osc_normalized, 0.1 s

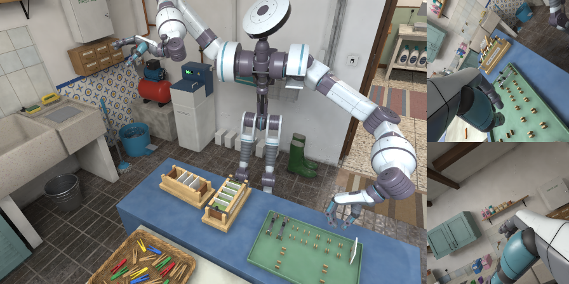R 473 -580 669, 68 -67 -29, -55 -73 39, 119, tips 21 -14 152, 30 130 154, 6 130 155. L 761 435 161, 36 -8 -93, 20 98 -1, 9, tips 21 -44 154, 30 -73 155, 6 -73 154. Base. Camera 1494 212 1024, -76 -28 -58, -31 95 -5

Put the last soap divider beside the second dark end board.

[0.000, 0.000, 0.000, 0.000, 0.000, 0.000, -1.00, 0.000, 0.000, 0.000, 0.000, 0.000, 0.000, 0.000, 0.000, 0.000, 0.025, 0.115, -0.028, -0.002, 0.001, 0.008, 0.86, 0.000, 0.000, 0.000, 0.000, 0.000, 0.000, 0.000, 0.000, 0.000, 0.000, 0.000, 0.000]
